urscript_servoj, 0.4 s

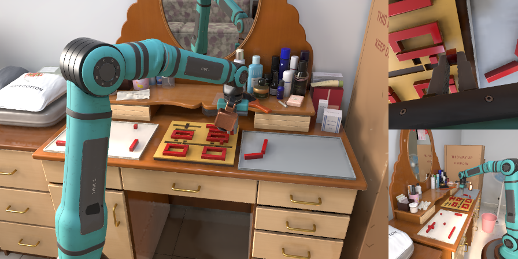R joints 37 8 103 0 68 146, 590 -402 74, 0 -1 -100, -5 -100 1, 13. Camera -554 -416 696, 87 12 -48, 13 -99 -2
servoj([0.6477, 0.1459, 1.7942, -0.0053, 1.1885, 2.5438])
rq_move(225)

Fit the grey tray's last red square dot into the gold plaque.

servoj([0.5654, 0.0747, 1.9154, -0.0024, 1.1524, 2.6342])
rq_move(255)
